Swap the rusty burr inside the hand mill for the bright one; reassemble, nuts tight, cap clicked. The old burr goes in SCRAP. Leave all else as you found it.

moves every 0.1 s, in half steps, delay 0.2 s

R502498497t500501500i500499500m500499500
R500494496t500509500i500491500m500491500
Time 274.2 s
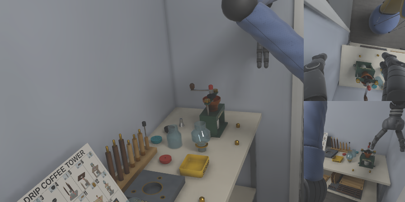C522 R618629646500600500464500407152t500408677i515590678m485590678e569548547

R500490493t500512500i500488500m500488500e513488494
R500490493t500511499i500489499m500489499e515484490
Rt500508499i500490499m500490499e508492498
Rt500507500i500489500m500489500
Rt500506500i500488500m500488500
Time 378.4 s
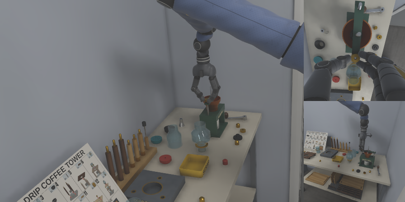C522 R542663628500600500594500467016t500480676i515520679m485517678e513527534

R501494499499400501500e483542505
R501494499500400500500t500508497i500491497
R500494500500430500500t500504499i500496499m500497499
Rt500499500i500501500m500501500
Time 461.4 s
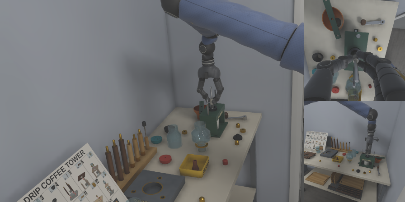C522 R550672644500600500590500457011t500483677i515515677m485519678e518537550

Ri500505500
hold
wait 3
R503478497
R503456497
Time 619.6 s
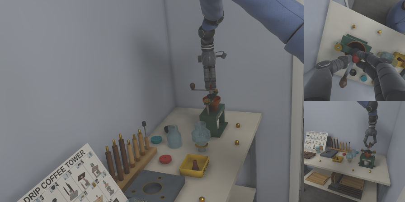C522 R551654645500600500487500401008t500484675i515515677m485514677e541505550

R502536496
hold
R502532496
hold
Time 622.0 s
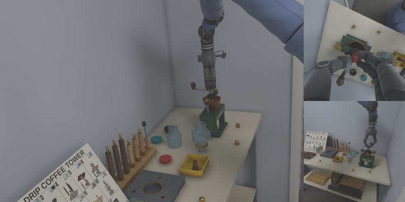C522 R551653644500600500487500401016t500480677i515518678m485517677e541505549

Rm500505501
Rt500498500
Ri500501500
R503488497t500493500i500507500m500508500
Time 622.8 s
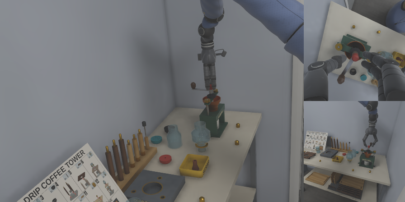C522 R551650644500600500487500401050t500463677i515535678m485535679e542504548

R500426497e523470490
R504436499e522478494
R501452499
R500472500
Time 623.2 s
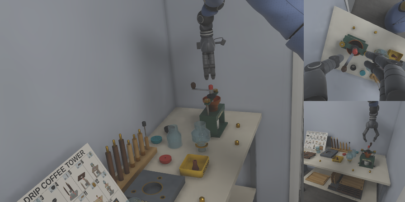C522 R551635644500600500487500401060t500458677i515541678m485541678e545496543

R501486499
hold
hold
hold
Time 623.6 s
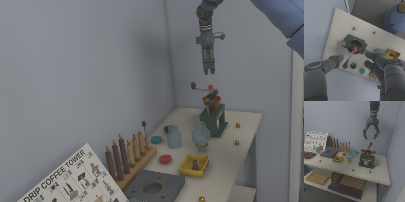C522 R551630645500600500487500401060t500458677i515541678m485541678e547493541

hold
hold
hold
hold
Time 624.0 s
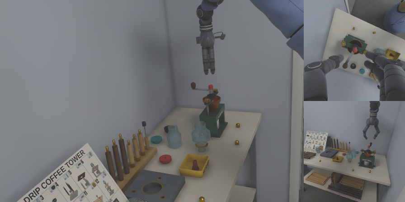C522 R551630644500600500487500401060t500458677i515541678m485541678e547493541

hold
hold
hold
hold
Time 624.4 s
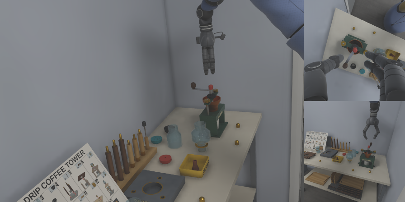C522 R551630645500600500487500401060t500458677i515541678m485541678e547493541

done
